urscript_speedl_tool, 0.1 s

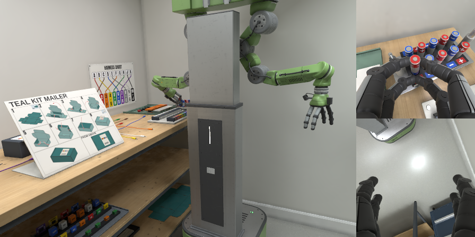R 665 333 1206, 0 100 0, 87 0 50, 126, tips 18 -74 147, 18 74 147, -18 74 147, -18 -74 147. L -14 296 1950, 54 65 54, 70 1 -72, 11, tips 18 12 146, 18 -15 146, -18 -5 145, -18 5 145. Base. Camera 370, -1 22 98, 100 5 0

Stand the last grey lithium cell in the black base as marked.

speedl(in_tool([0.000, 0.000, 0.000, 0.00, 0.00, 0.00]), a=5) # right
rq_move(0) # right
set_thumb([0.000, 0.000, 0.000]) # right
set_index([0.000, 0.000, 0.000]) # right
set_middle([0.000, 0.000, 0.000]) # right
set_ring([0.000, 0.000, 0.000]) # right
speedl(in_tool([-0.027, 0.002, 0.030, 0.00, 0.00, 0.00]), a=5) # left
rq_move(255) # left
set_thumb([0.000, 0.000, 0.000]) # left
set_index([0.000, 0.000, 0.000]) # left
set_middle([0.000, 0.000, 0.000]) # left
set_ring([0.000, 0.000, 0.000]) # left
set_base([0.000, 0.000, 0.00])
